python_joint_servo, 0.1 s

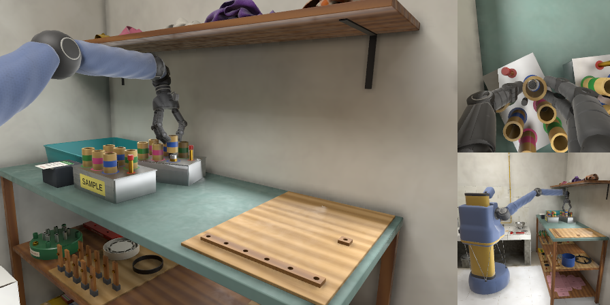R joints -49 147 -44 40 19 94 46, 699 -968 180, -33 -6 -94, -20 98 1, 34, tips 0 -29 176, 15 27 178, -15 27 178. Torso joints 391. Base. Camera -521 -526 372, 85 -49 -19, -49 -87 2
arm.servo_j([-0.861, 2.566, -0.770, 0.690, 0.339, 1.639, 0.795])
arm.gripper.move(0.034)
arm.move_thumb(0.000, -0.029, 0.176)
arm.move_index(0.015, 0.027, 0.178)
arm.move_middle(-0.015, 0.027, 0.178)
torso.move(0.391)
base.move(0.000, 0.000, 0.000)

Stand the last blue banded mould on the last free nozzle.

arm.servo_j([-0.840, 2.523, -0.714, 0.670, 0.330, 1.650, 0.787])
arm.gripper.move(0.019)
arm.move_thumb(0.000, -0.018, 0.173)
arm.move_index(0.015, 0.020, 0.176)
arm.move_middle(-0.015, 0.017, 0.176)
